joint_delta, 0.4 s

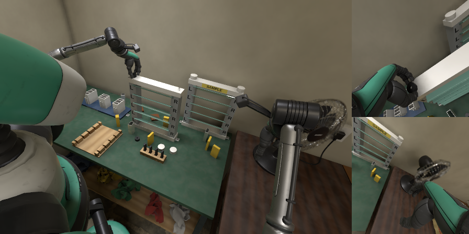R joints 74 31 -34 91 49 -97 18, 599 -175 361, 1 -2 -100, 96 27 1, 66, tips 15 6 125, 23 87 126, 6 87 126, -10 40 66, -21 39 60. L joints 142 90 -117 105 68 -81 46, 477 499 338, 2 0 -100, -85 -53 -1, 27, tips 17 -28 124, 25 -73 126, 6 -67 125, -11 -43 56, -22 -42 51. Torso joints 255. Base. Camera 159 -281 721, 50 61 -62, 82 -57 10

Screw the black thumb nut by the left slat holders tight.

R500500500500500500500499t500500500i500500500m500500500r500500499l500500500 L500501499500499501498514t497510500i499498499m500495500r500501504l500501503 B500500500
